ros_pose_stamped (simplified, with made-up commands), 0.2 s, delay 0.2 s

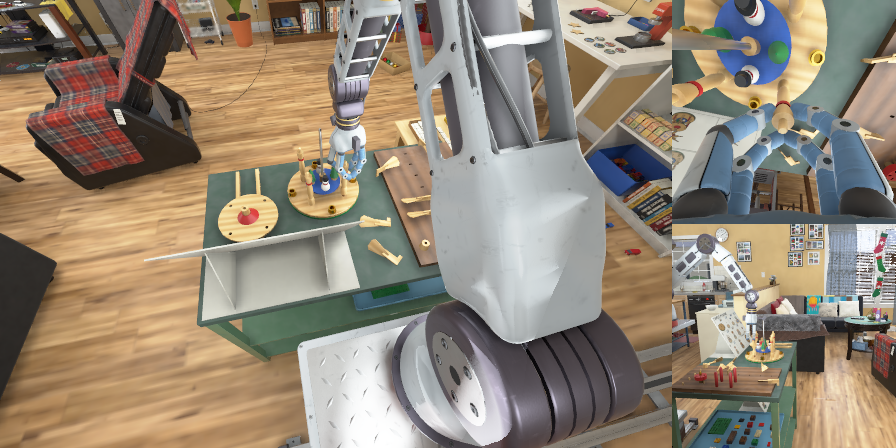R 777 14 150, -8 -1 -100, 26 -97 -1, 13, tips 18 -15 146, 18 14 146, -18 5 146, -18 -6 146. Base. Camera 230 174 703, 55 -13 -82, -22 -98 0
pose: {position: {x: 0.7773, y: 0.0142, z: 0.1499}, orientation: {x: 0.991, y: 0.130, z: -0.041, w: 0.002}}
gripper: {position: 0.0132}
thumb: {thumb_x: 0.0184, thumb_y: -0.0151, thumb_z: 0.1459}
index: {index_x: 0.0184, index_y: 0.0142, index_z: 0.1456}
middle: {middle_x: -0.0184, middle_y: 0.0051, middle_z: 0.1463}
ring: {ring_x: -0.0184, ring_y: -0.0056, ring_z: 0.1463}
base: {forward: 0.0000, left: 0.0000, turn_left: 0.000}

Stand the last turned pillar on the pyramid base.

pose: {position: {x: 0.7775, y: 0.0151, z: 0.1459}, orientation: {x: 0.991, y: 0.130, z: -0.041, w: 0.002}}
gripper: {position: 0.0004}
thumb: {thumb_x: 0.0184, thumb_y: -0.0056, thumb_z: 0.1425}
index: {index_x: 0.0184, index_y: -0.0008, index_z: 0.1395}
middle: {middle_x: -0.0184, middle_y: -0.0115, middle_z: 0.1382}
ring: {ring_x: -0.0184, ring_y: 0.0104, ring_z: 0.1381}
base: {forward: 0.0000, left: -0.0001, turn_left: 0.000}
